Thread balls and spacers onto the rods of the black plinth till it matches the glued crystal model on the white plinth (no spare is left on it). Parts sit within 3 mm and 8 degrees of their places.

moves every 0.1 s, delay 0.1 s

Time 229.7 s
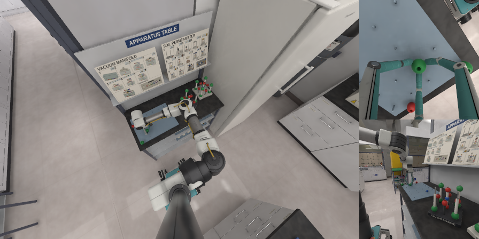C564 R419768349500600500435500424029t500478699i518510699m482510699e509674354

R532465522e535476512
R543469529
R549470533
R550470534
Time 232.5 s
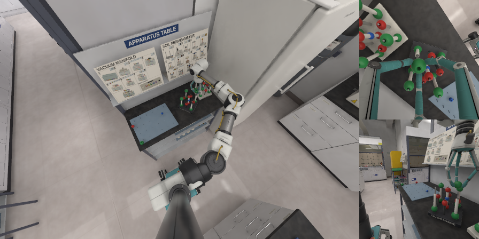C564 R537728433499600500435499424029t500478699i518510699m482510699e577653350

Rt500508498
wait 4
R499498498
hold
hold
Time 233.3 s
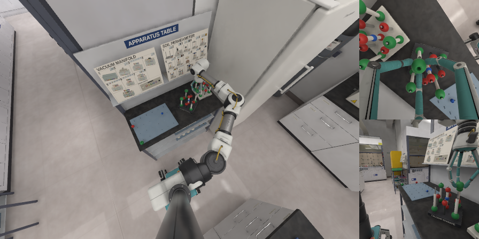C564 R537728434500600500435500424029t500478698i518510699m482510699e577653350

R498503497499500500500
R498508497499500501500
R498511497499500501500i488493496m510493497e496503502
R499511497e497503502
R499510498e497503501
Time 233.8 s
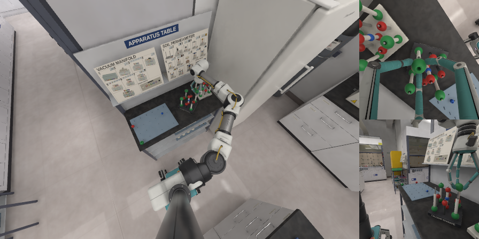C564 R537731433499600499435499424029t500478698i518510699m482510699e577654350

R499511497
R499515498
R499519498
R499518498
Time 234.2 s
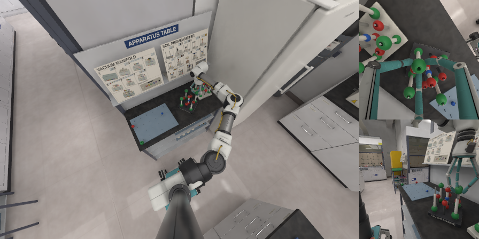C564 R537736433499600499435498424029t500478699i518510699m482510699e577656350

R499513498
R499506498500500500500
hold
hold
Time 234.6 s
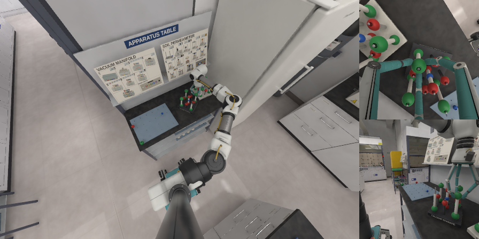C564 R536741433499600499435498424029t500478699i518510699m482510699e576658350

R499499498
hold
Rt500506498i492494497m509495497
R499498498t500502499i497498499m503498499
R500497498t500499500i500501500m499500500
Rt500499500i501501500m499501500
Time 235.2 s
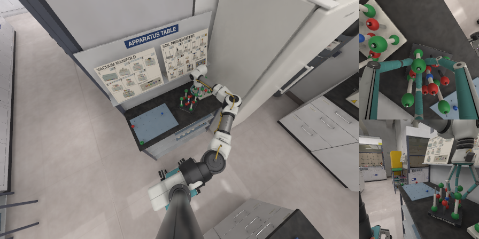C564 R536742433499600499435498424030t500477698i519509699m482510699e576658350

R500495498t500499500i501501500m498501500
R499487498t500498500i502501500m498501500
R498476497t500495500i506504500m494504500
R493465493t500493500i507504500m493505500
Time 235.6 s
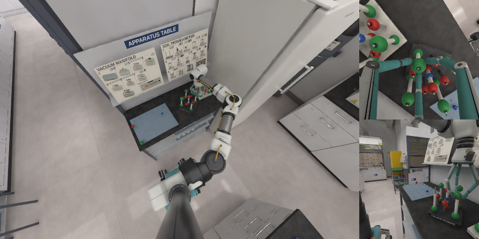C564 R536740433499600499435498424034t500475699i520511699m480511699e576658350

R486459486t500495501i506504500
R472464475
R461474464
R454484457
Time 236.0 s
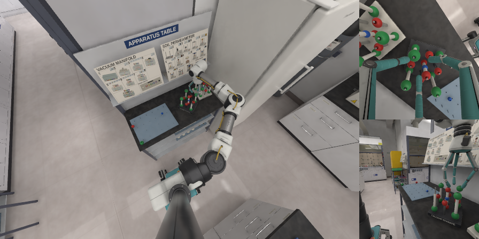C564 R532728429499600499435499424050t500468699i527515699m473515699e578654349

R451488456
R450492455
R450494455
R450495455
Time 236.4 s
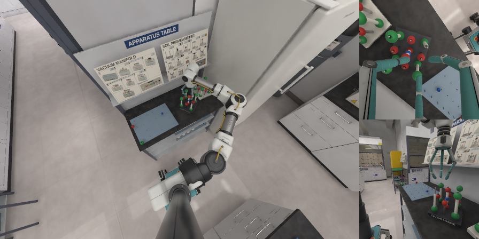C564 R515723415499600499435499424051t500468700i528516699m473516699e580653349

R450496455500500500500
R451498455
R451498455
R451498456
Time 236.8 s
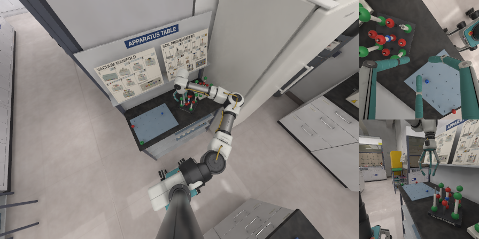C564 R498722399500600500435500424051t500468700i528516699m473516699e576654351

R450498456
R450499455
R450499455
R451499455
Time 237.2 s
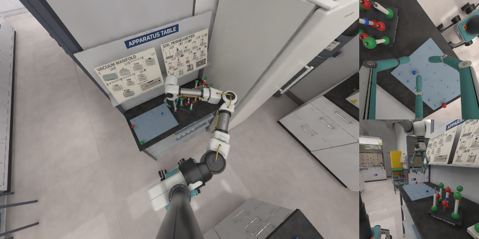C564 R480722384500600500435500424051t500468700i528516699m473516699e567654354

R451499455
R450499455
R450499455
R450501456
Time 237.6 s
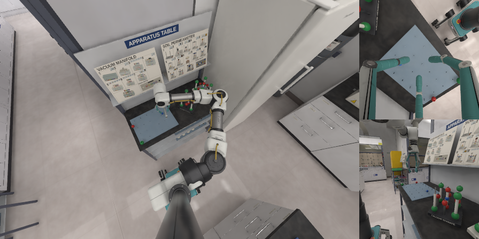C564 R463722368500600500435500424051t500468700i528516699m473516699e554655358

R451504456
R452509456
R452514457
R454519458500500500500
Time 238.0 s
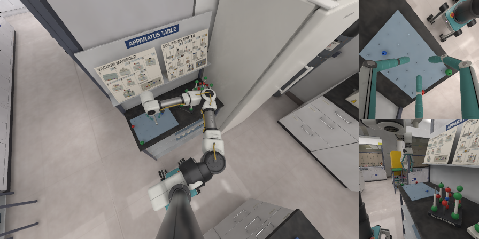C564 R446724353500600500435500424051t500468700i528516699m473516699e537657360

R456522460e453477496
R461525464e458476495
R465527468
R469532470
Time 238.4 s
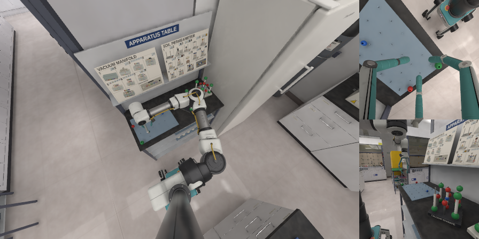C564 R429732337501600500435500424051t500468700i528516699m473516699e516653358

R470533473
R472537474
R473539475
R475541477
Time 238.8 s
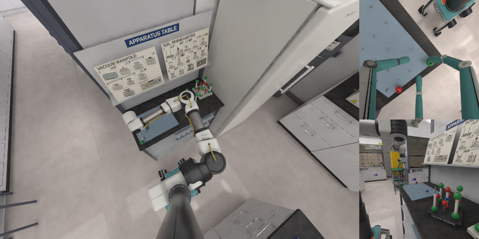C564 R420742329501600499435500424051t500468700i528516699m473516699e507658355

R478541480
R482535483
R487527487
R493515492
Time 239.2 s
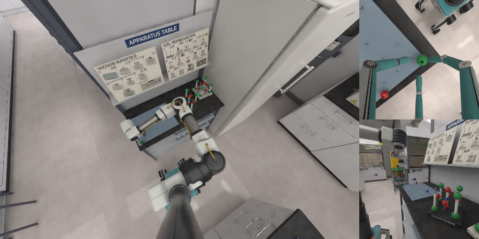C564 R412757322501600499435500424051t500468700i528516699m473516699e497667351

R497506496
hold
hold
hold
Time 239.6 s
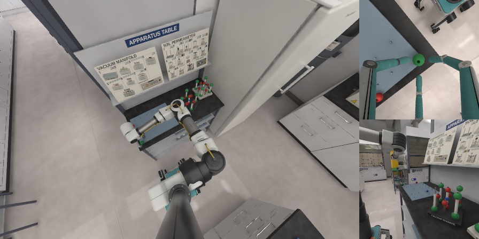C564 R410761320500600500435500424051t500468700i528516699m473516699e495670350

hold
R500500499
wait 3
R500505499
R501511499
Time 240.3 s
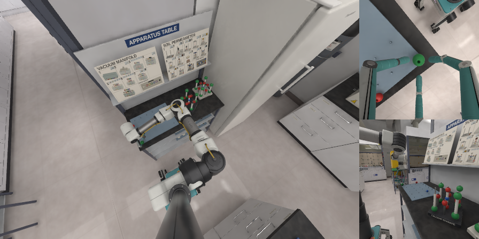C564 R410761320500600500435500424051t500468700i528516699m473516699e496670350

R501518499
R501520499
R500520499
R500516499
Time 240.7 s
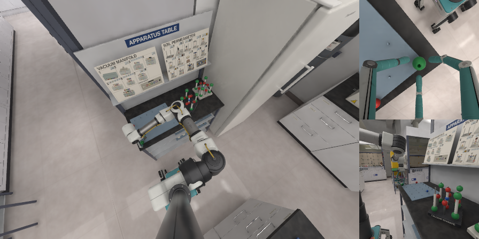C564 R411768321500600499435500424051t500468700i528516699m473516699e496673349

R500509499
hold
hold
hold
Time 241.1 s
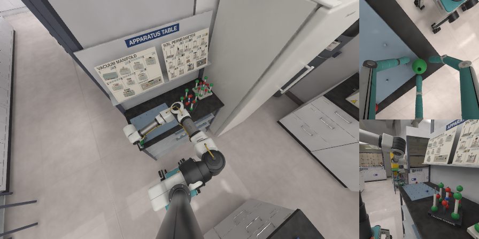C564 R411771321500600500435500424051t500468700i528516699m473516699e496676348

Rt500503500i498499500m502499500
Rt500505500i496498500m504498500
Rt500505500
Rt500505500i496498500m504498500
Rt500505500i496498500m504498500
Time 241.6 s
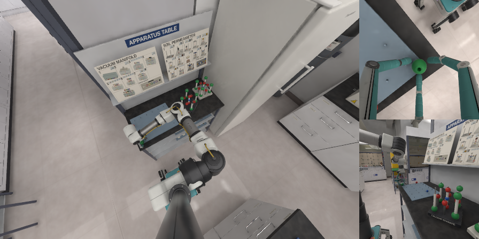C564 R411771321500600500435500424042t500474700i524514699m476514699e496676348

Rt500505500i496498500m504498500
Rt500505500i496498500m504498500
Rt500505500i496498500m504498500
Rt500500499i496498500m499500500
Rt500504499i496497499m504497499
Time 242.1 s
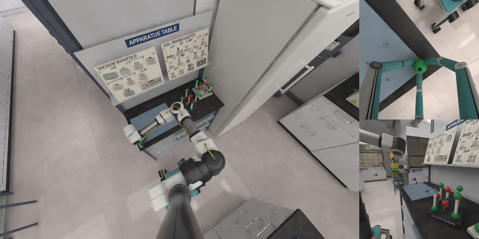C564 R411771321500600500435500424032t500479700i519512700m480512700e496676348

Rt500509497i491494497m510493497
Rt500510497i491494496m512493496
R499498499i490494496
R499490499
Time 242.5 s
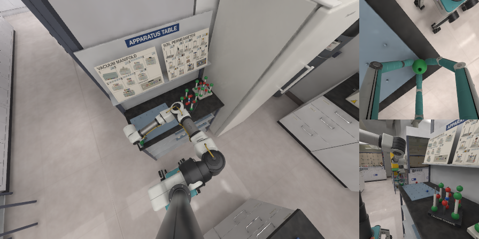C564 R411771321500600500435500424030t500480699i518511699m481511699e496676348

R501479499t500508498
R506470503
R514467509
R527470520e530478516
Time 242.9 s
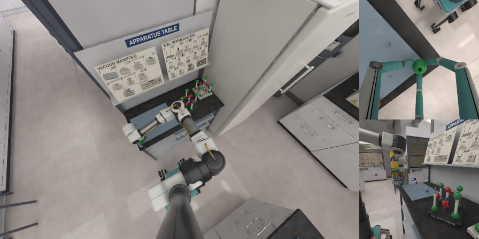C564 R412765321500600500435500424030t500480699i518511699m481512699e497673350

R539475529
R546479535
R550481537
R550482537
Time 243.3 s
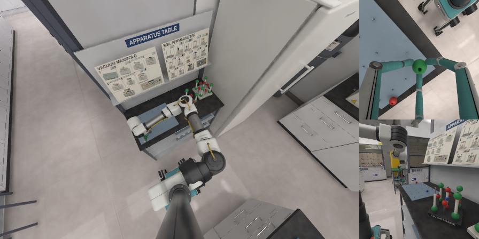C564 R424756331499600500435500424030t500480699i518511699m481512699e511666356

R551482537
R550482537e556484506
R550482537e556483503
R550482537
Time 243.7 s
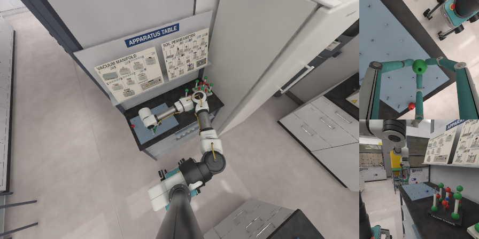C564 R441750344499600500435499424030t500480699i518511699m481512699e531661360

R551483537
R551482538
R551482537
R550482537e549490489
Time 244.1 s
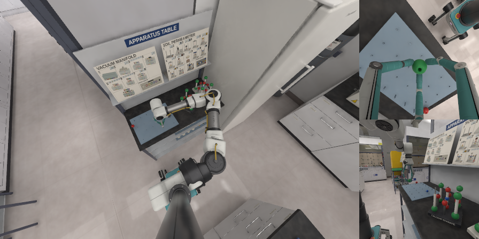C564 R459744358499600499435499424030t500480699i518511699m481512699e550656359

R550482537e545488488
R550482537
R551483537
R550482538
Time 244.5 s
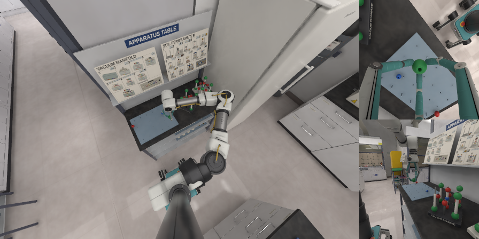C564 R480738374499600499435499424030t500480699i518511699m481512699e570652353

R550483537
R550484537
R551484538e528495485
R551485538e524494486
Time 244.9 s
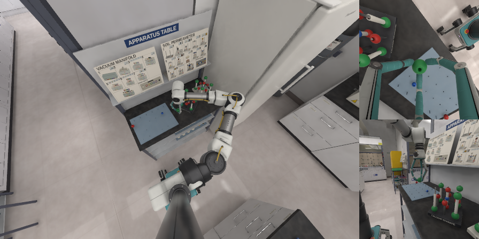C564 R495732386499600499435499424030t500480699i518511699m481512699e579652349

R551486538501500499500
R550489536
R547490535
R538494528
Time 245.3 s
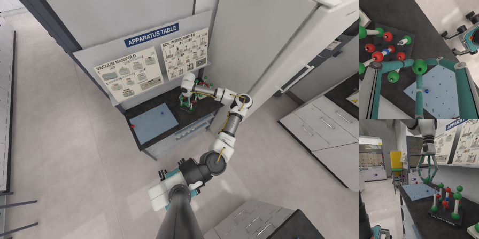C564 R513728400500600499435499424030t500480699i518511699m481512699e587650345

R528496520
R515498510
R506498503i491493497
hold
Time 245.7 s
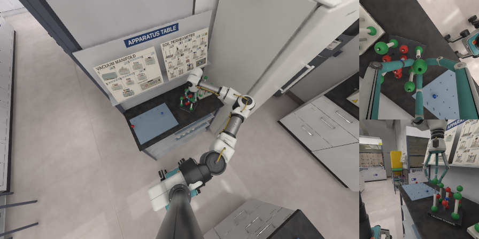C564 R525726409500600499435499424030t500480699i518511699m481512699e589651343

hold
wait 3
R499498498
hold
hold
